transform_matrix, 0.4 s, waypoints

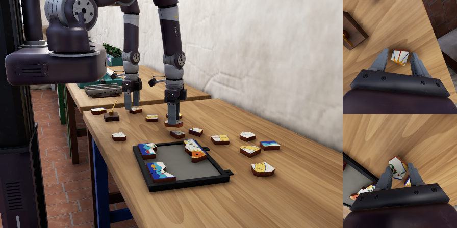R 393 24 63, 1 1 -100, 48 88 1, 45. L 286 355 33, 0 -1 -100, 62 78 -1, 61. Base. Camera 84 -1089 431, 25 92 -29, 97 -26 1
right matrix: -0.880 0.475 0.005 0.393 0.475 0.880 0.005 0.024 -0.002 0.007 -1.000 0.063; gripper: 0.045
left matrix: -0.781 0.625 -0.003 0.286 0.625 0.781 -0.006 0.355 -0.002 -0.006 -1.000 0.033; gripper: 0.061
base: 0.000 0.000 0.000

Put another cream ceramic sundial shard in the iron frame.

right matrix: -0.745 0.667 0.002 0.356 0.667 0.745 0.000 -0.118 -0.002 0.002 -1.000 0.067; gripper: 0.032
left matrix: -0.778 0.629 -0.003 0.286 0.629 0.778 -0.004 0.356 0.000 -0.004 -1.000 0.023
